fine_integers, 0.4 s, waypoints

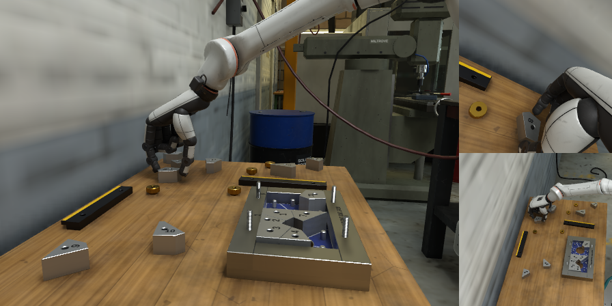R 800 -181 37, 2 -1 -100, 98 -22 2, 33, tips 21 29 177, 22 105 178, 9 61 105, -14 57 94, -30 55 85. Base. Camera 520 618 243, 16 -97 -20, -99 -16 1
79960,-18145,3674,24365,19512,225,3307,2133,2873,17662,2179,10475,17795,865,6144,10529,-1370,5733,9393,-2986,5521,8476,0,0,0

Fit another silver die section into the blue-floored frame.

79947,-18186,3655,24363,19505,227,2634,2133,3371,17662,2179,10075,17795,861,6163,10589,-1377,5696,9380,-2958,5518,8475,-2,1,0
